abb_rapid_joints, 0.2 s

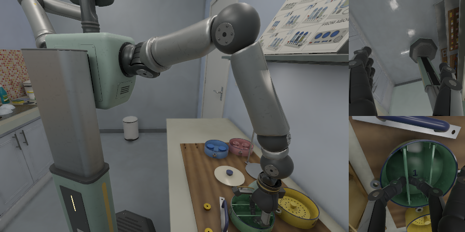R joints 58 123 -135 91 -12 21 42, -47 -684 869, 10 3 -99, 93 34 11, 0, tips 0 -8 144, 23 100 132, 0 8 146, -23 100 131. L joints -8 140 22 112 -74 48 -136, 429 360 1304, 0 0 -100, 0 -100 0, 126, tips 0 76 145, 23 -74 147, 0 -74 147, -23 -74 147. Torso joints 837. Base. Camera -500 -547 1367, 88 31 -35, 34 -94 2
T_ROB_R: MoveAbsJ [57.5,123.3,-135.1,91.0,-12.3,20.5,42.5], vmax, fine, tool0;
T_ROB_R: g_MoveTo 0.0;
T_ROB_R: Set_thumb [0.0,-8.5,144.5];
T_ROB_R: Set_index [23.0,99.9,131.6];
T_ROB_R: Set_middle [0.0,7.8,146.2];
T_ROB_R: Set_ring [-23.0,100.0,131.4];
T_ROB_L: MoveAbsJ [-8.4,140.1,22.5,112.4,-73.5,48.1,-136.0], vmax, fine, tool0;
T_ROB_L: g_MoveTo 126.1;
T_ROB_L: Set_thumb [0.0,75.7,144.9];
T_ROB_L: Set_index [23.0,-74.1,146.5];
T_ROB_L: Set_middle [0.0,-74.1,146.5];
T_ROB_L: Set_ring [-23.0,-74.1,146.5];
Set_torso [836.5];
Set_base [0.0,0.0,0.0];

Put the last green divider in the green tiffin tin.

T_ROB_R: MoveAbsJ [58.1,123.0,-135.8,90.7,-12.0,20.4,42.5], vmax, fine, tool0;
T_ROB_R: Set_thumb [0.0,-0.9,140.8];
T_ROB_R: Set_index [23.0,100.9,130.7];
T_ROB_R: Set_middle [0.0,-5.0,139.8];
T_ROB_R: Set_ring [-23.0,99.9,131.4];
Set_base [0.0,0.2,0.0];
